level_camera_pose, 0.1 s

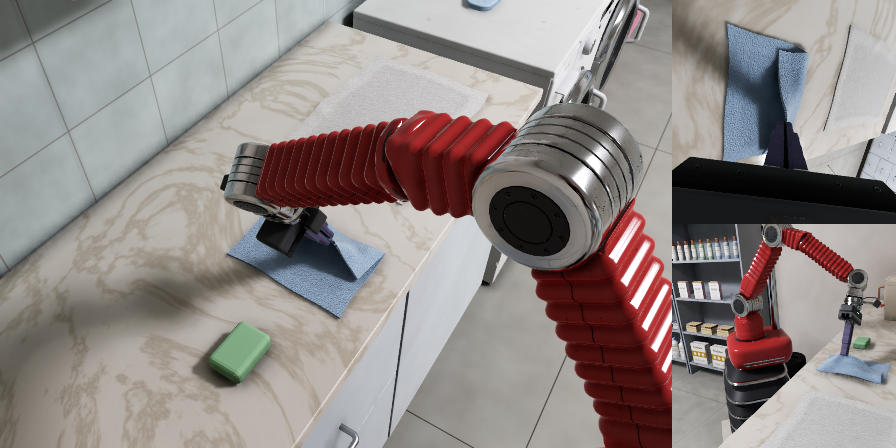R -24 777 703, 28 86 42, 48 -51 71, 3. Camera 1690, 0 73 68, 100 0 0
R494694426528586542548449571003

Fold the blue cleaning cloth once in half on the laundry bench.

R488694416528586542548450572000
